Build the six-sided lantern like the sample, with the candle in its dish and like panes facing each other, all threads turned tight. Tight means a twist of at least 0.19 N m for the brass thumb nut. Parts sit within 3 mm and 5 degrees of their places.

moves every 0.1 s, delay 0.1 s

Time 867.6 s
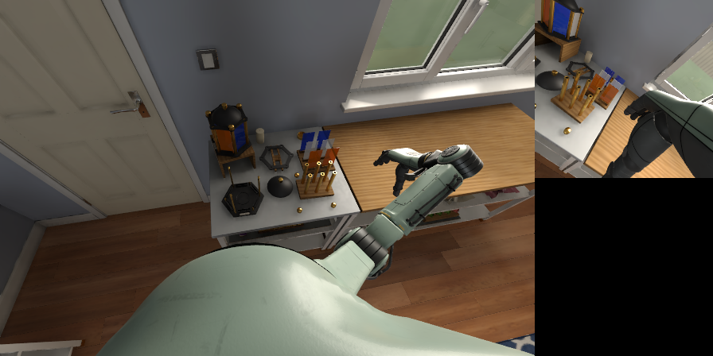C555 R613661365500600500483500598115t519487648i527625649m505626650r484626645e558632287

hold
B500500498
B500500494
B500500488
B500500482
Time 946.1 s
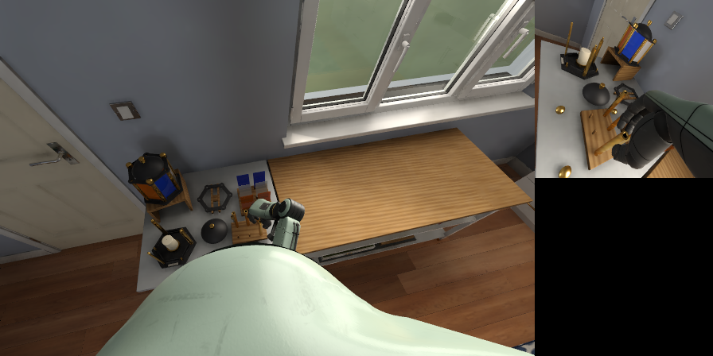C555 R494718345499600500421499561030t520531649i531581650m508581650r487548579e500663248

Rt500502500i500498500m500498500
Rt500505500i500494500m500495500
Rm500495500
Rt500504500i500494500m500495500
Rt500504500i500494500m500495500
Rt500504500i500494500m500495500
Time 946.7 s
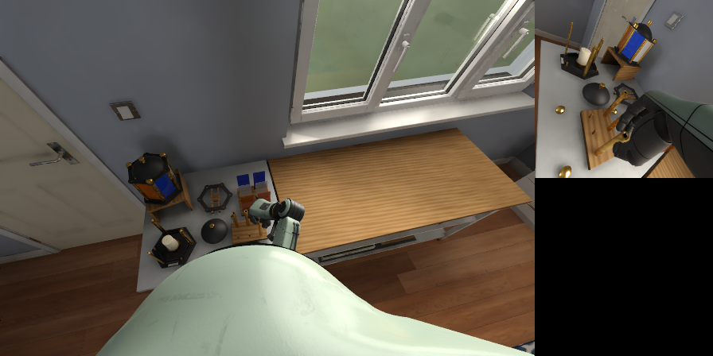C555 R494718345499600500421499561020t520536649i531575650m508576650r487548579e500663248

Rt500504500i500494500m500495500
Rt500504500i500494500m500495500
Rt500502500i500494500m500495500
Ri499498499m500499499
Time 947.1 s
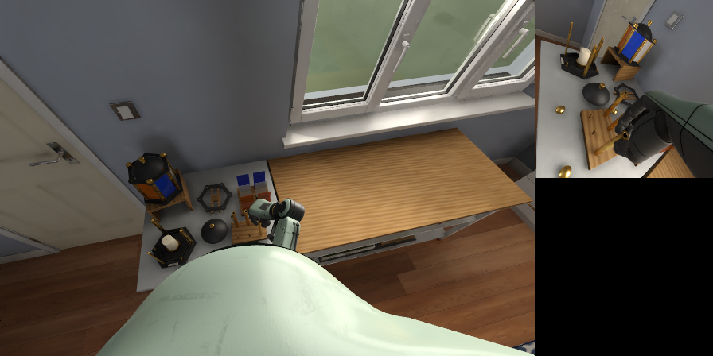C555 R494718345499600500421499561010t520540649i531568651m508570650r487548579e500663248

Rt500507498i499497498m500498498r500500499
Rt501513496i499496497m499496497r500500496
R500499500t501515495i499494497m499494497
R500494500r500500496
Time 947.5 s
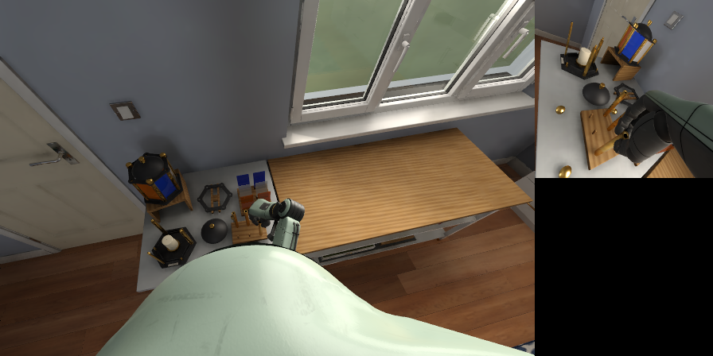C555 R494718345499600500421499561008t520541649i531566650m508569650r487548578e500663248

R500488500i498494498m500493497r500500497
R497482499500501500500r500500497
R492478497500502500500r500501497
R481479494500504500500r500501497
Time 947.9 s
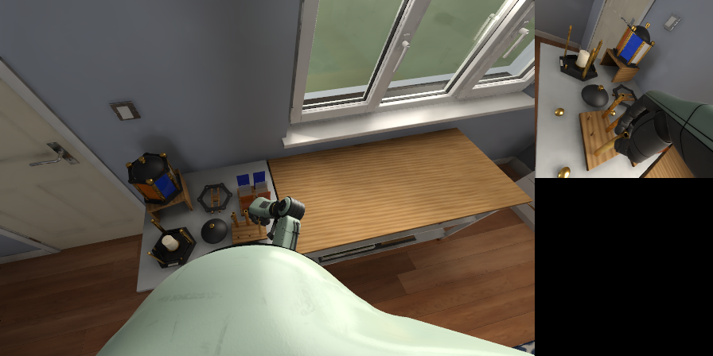C555 R494714345499600500421499561006t520542648i531566649m508569650r487548573e500663247

R470484491500505500500
R461484488500507500500r500501497
R455483486500508500500
R453482485500508500500
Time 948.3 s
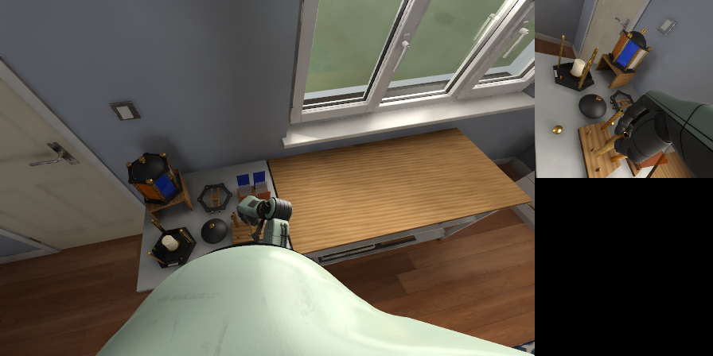C555 R482706341500600500426500567006t520542648i531566650m508569650r487550570e499663240

R454483486500508501500r500501498
R456484487500508501500
R458484487500508501500
R459484487500508501500
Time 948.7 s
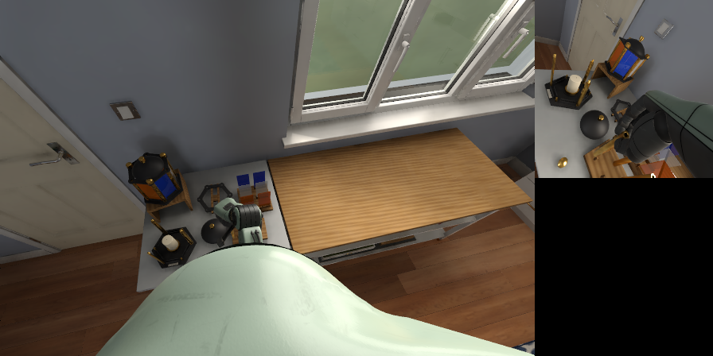C555 R459697335501600500436500577006t520542648i531566650m508569650r487551567e502662234

R459484487500507501500
R458484487500507501500
R458484487500508501500
R457484487500508501500
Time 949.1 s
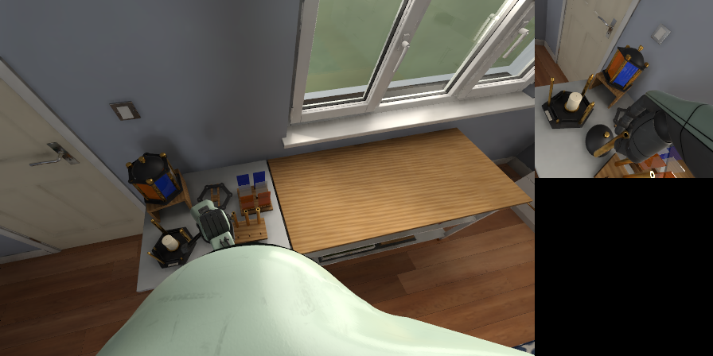C555 R443691330501600500445500583006t520542648i531566650m508569650r487551567e503662236

R454483486500508501500
R452482486500508501500
R452482486500508500500
R453482485499508500500
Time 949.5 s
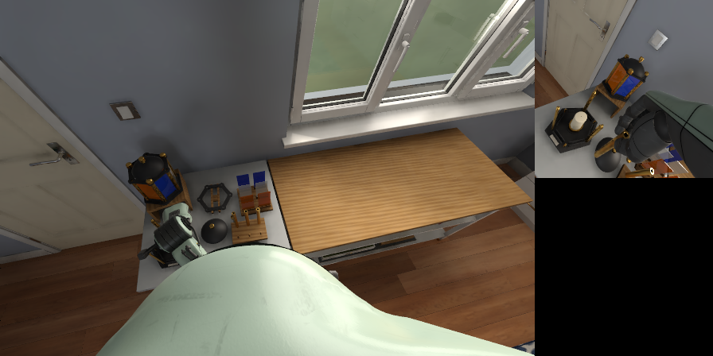C555 R423684324500600501456499590006t520542648i531566650m508569650r487551567e498663245

R453482485499509501500
R453482486500509501500
R454482486500508500500
R457484487499507500500
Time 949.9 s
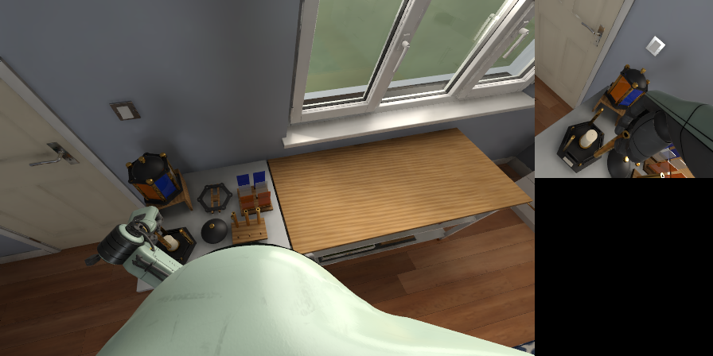C555 R402676317500600501469499595006t520542648i531566650m508569650r487551567e482661253

R466489489499506500500
R476494492500504501500
R487501496500502501500
R495506498
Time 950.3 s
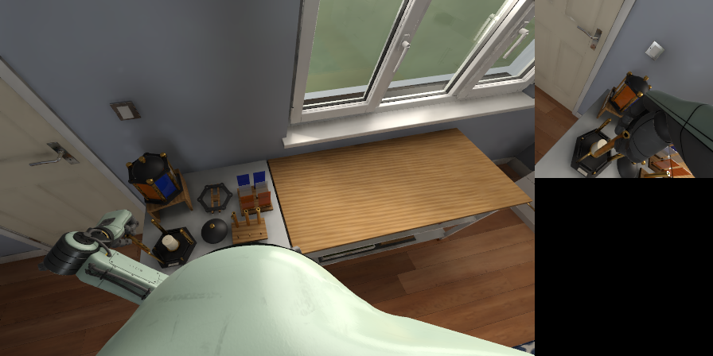C555 R386671313500600501478499598006t520542648i531566650m508569650r487551567e467657256

R499508499
R500507500
R500505500
R500503500
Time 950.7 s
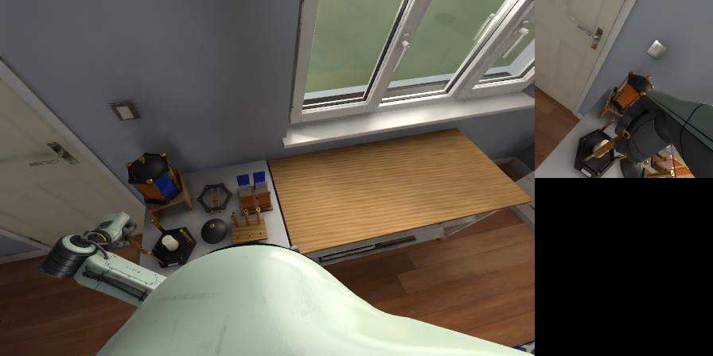C555 R385674312500600500478500598006t520542648i531566650m508569650r487551567e467657256

hold
R500501500
hold
hold
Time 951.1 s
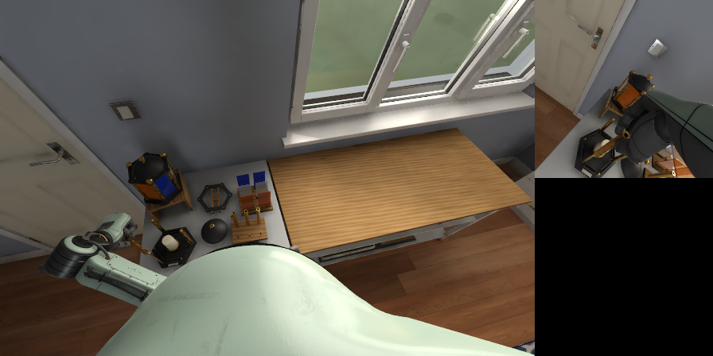C555 R384675312500600500478500598006t520542648i531566650m508569650r487551567e467657256

hold
hold
R501500499501500500500
R500502499502500501500
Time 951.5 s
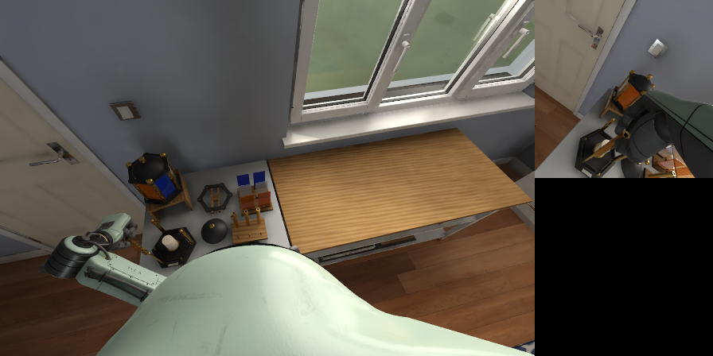C555 R384676312500600501478499598006t520542648i531566650m508569650r487551567e467657256

R500503499503500501500
R500503499
R500504499501500501500
R500506500
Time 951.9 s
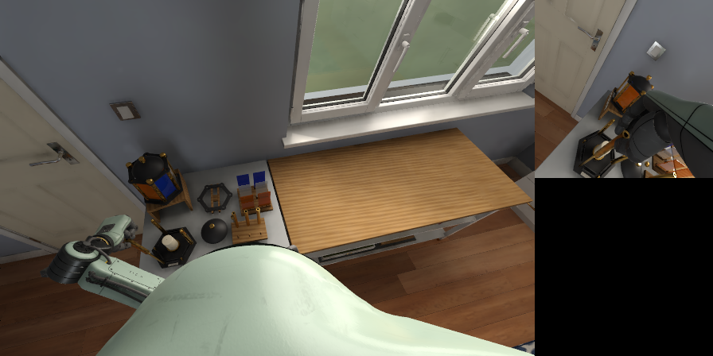C555 R384677312499600504478496598006t520542648i531566650m508569650r487551567e469658255

R501506500
R500505500
R500505500
R500505500
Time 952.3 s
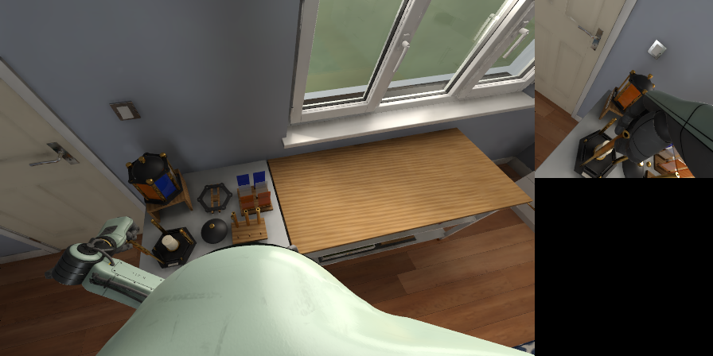C555 R384680312498600504478496598006t520542648i531566650m508569650r487551567e470658254

R500504500t500512496m499492496r500501500
R500504500
hold
Ri499495499m500492497
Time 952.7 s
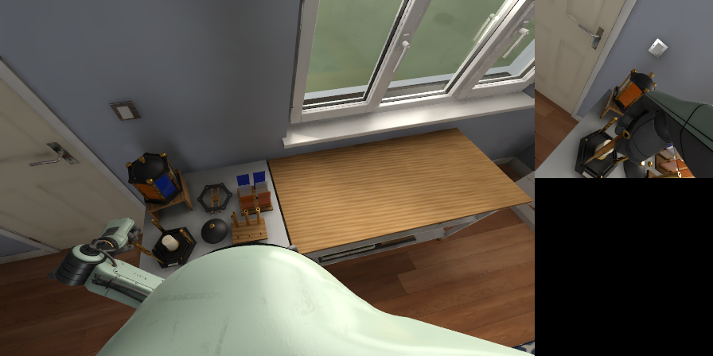C555 R384682312498600504478496598006t519542648i531566649m507569649r487552567e471658254

R500500500
hold
hold
R501503500
